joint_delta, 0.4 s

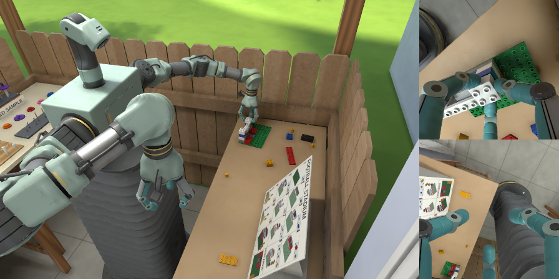R joints 128 55 -99 116 -104 125 28, 383 -268 481, 0 0 -100, -98 17 0, 60, tips 0 -38 146, 33 19 147, -33 19 146. L joints 41 69 -54 57 -120 89 39, 399 632 85, -2 -9 -100, 13 99 -9, 25, tips 0 15 143, 20 -9 145, -21 -9 145. Torso joints 483. Base. Camera 633 -645 1014, -27 72 -64, 95 31 -5

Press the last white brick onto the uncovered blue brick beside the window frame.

R500499500500500500500501t500501500i501499500m500500500 L506493498485498502490485t500494497i479505490m522504490 B500500500
